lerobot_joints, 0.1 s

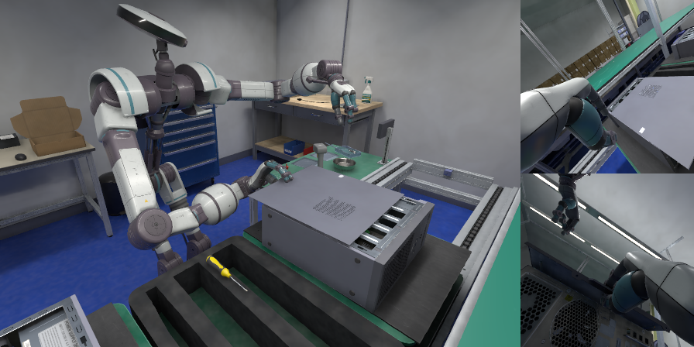R joints 61 18 -89 108 -84 -96 85, 611 101 1027, 99 -15 -5, 5 -1 100, 0, tips 22 49 152, 30 65 154, 6 66 153. L joints 81 73 -44 109 91 -53 -3, 717 343 1220, 27 -21 -94, -77 54 -34, 24, tips 21 -27 153, 22 -89 155, 9 -54 93. Torso joints 495. Base. Camera 1106 -746 1496, -54 74 -41, 81 59 -1
{"right_j1.pos": 61.2, "right_j2.pos": 18.3, "right_j3.pos": -89.1, "right_j4.pos": 108.2, "right_j5.pos": -84.0, "right_j6.pos": -96.3, "right_j7.pos": 85.4, "right_grip.pos": 0, "right_thumb_x.pos": 22.3, "right_thumb_y.pos": 48.7, "right_thumb_z.pos": 152.3, "right_index_x.pos": 30.2, "right_index_y.pos": 65.1, "right_index_z.pos": 153.7, "right_middle_x.pos": 6.4, "right_middle_y.pos": 65.7, "right_middle_z.pos": 153.4, "left_j1.pos": 81.3, "left_j2.pos": 72.9, "left_j3.pos": -43.6, "left_j4.pos": 109.2, "left_j5.pos": 91.3, "left_j6.pos": -52.6, "left_j7.pos": -3.3, "left_grip.pos": 20, "left_thumb_x.pos": 21.3, "left_thumb_y.pos": -27.4, "left_thumb_z.pos": 153.3, "left_index_x.pos": 22.0, "left_index_y.pos": -88.8, "left_index_z.pos": 154.7, "left_middle_x.pos": 8.7, "left_middle_y.pos": -54.4, "left_middle_z.pos": 92.8, "t1.pos": 494.8, "forward.pos": 0.0, "left.pos": 0.0, "turn_left.pos": 0.0}

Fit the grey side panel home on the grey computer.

{"right_j1.pos": 61.3, "right_j2.pos": 18.4, "right_j3.pos": -88.2, "right_j4.pos": 108.3, "right_j5.pos": -82.1, "right_j6.pos": -95.5, "right_j7.pos": 85.6, "right_grip.pos": 0, "right_thumb_x.pos": 27.5, "right_thumb_y.pos": 81.3, "right_thumb_z.pos": 137.4, "right_index_x.pos": 28.3, "right_index_y.pos": 41.6, "right_index_z.pos": 141.6, "right_middle_x.pos": 6.7, "right_middle_y.pos": 53.8, "right_middle_z.pos": 147.6, "left_j1.pos": 81.3, "left_j2.pos": 72.8, "left_j3.pos": -43.6, "left_j4.pos": 109.1, "left_j5.pos": 91.2, "left_j6.pos": -52.6, "left_j7.pos": -3.3, "left_grip.pos": 20, "left_thumb_x.pos": 21.5, "left_thumb_y.pos": -27.6, "left_thumb_z.pos": 153.4, "left_index_x.pos": 21.8, "left_index_y.pos": -88.7, "left_index_z.pos": 154.7, "left_middle_x.pos": 8.6, "left_middle_y.pos": -54.0, "left_middle_z.pos": 92.7, "t1.pos": 494.7, "forward.pos": 0.0, "left.pos": 0.1, "turn_left.pos": 0.0}
